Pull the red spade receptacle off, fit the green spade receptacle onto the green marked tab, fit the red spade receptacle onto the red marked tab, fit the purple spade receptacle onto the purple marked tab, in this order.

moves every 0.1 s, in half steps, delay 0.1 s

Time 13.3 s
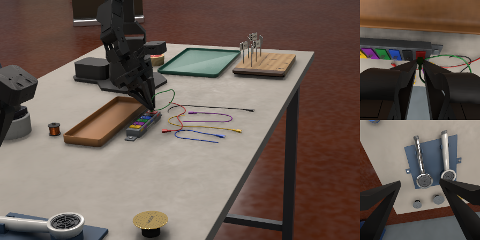C520 R424592445499600500546500589066 L481631612546588486529500596009

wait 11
L502486489496500500500
L502472482489502498500
L501464475488502497500
L502458473
L502454471486500496500
hold
L502452471
L501454472489502495500
L500460477491502495500
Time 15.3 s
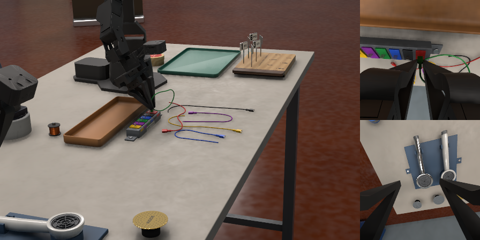C520 R424592445499600500546500589066 L480631612546588486528500596009

L500468481493502496500
L500474486496500495500
L499478490498500496500
hold
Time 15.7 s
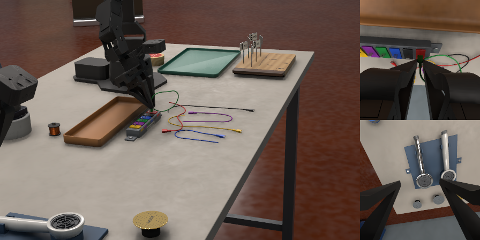C520 R424592445499600500546500589066 L480630612547587487528499596009

L499478490498500496500
hold
hold
hold
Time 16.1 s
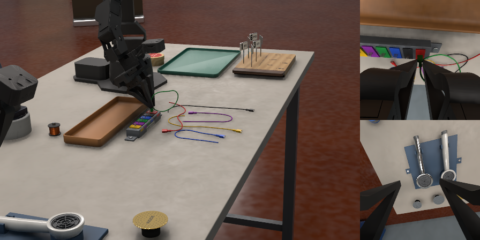C520 R424592445499600500546500589066 L480630612548587488527498596009

hold
hold
L502480489
L504480490494500499500
L502482489
L499482490497500498500
hold
L498480492498500496500
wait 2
